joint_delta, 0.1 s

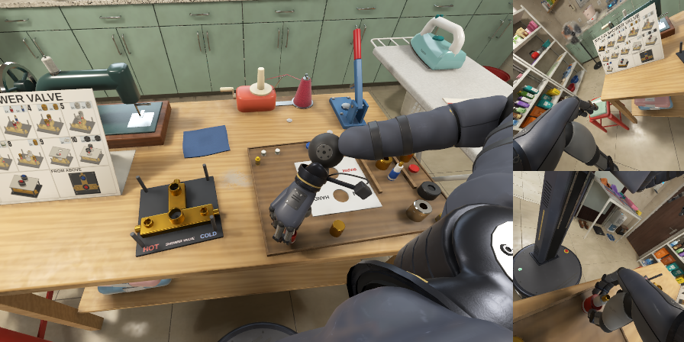R joints 92 78 -122 126 112 -50 -78, 299 -242 49, 0 0 -100, -30 95 0, 24, tips 15 27 124, 24 66 125, 6 66 125, -9 41 66, -21 39 59. L joints -36 62 85 133 85 -105 23, 291 466 314, 0 0 -100, -98 -18 0, 96, tips 15 12 123, 21 -106 124, 4 -106 125, -13 -107 122, -28 -104 102. Torso joints 646. Base. Head -30 50. Camera 117 -38 593, 56 -32 -77, -50 -87 0

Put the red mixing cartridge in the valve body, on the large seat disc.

R500500500500500500500484t501518495i499493498m500492497r500500498l501500497 Lt500500500 B500500500
